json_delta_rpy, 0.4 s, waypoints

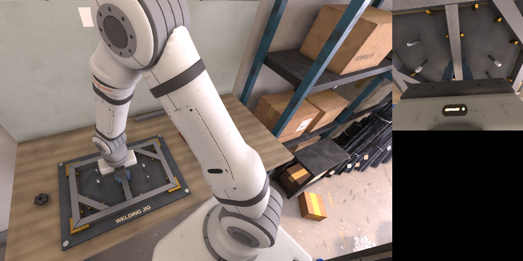R 442 149 20, 0 0 -100, -23 -97 0, 20. Base. Camera 57 222 671, 46 -51 -73, -65 -76 12

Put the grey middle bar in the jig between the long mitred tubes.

{"arm": {"position": {"x": 0.1, "y": 0.0, "z": -0.7}, "rotation": {"roll": 0.1, "pitch": 0.0, "yaw": 0.0}, "grip": 0.27}, "base": {"forward": -0.1, "left": 0.0, "turn_left": 0.0}}
